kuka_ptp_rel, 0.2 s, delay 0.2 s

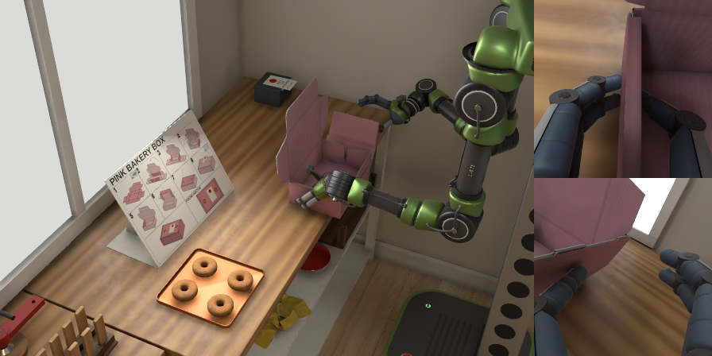R joints 37 -9 102 72 -103 -19, 503 -253 149, 88 47 -5, 45 -78 43, 78, tips 0 -48 145, 12 47 147, -12 47 147. L joints -3 -7 100 48 -61 62, 566 127 30, 68 -3 -73, -4 -100 1, 3, tips 0 13 143, 12 -8 145, -12 -7 145. Torso joints 627. Base. Camera -68 1696 1414, 35 -71 -61, -90 -44 0

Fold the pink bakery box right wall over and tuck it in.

R: PTP_REL {A1 -7.37, A2 -2.36, A3 3.92, A4 -1.13, A5 7.26, A6 14.41}
R: GRIP(70.2)
R: SET_thumb({thumb_x 0.0, thumb_y 7.2, thumb_z 0.0})
R: SET_index({index_x 0.0, index_y -4.9, index_z 0.0})
R: SET_middle({middle_x 0.0, middle_y -4.6, middle_z 0.4})
L: GRIP(0.0)
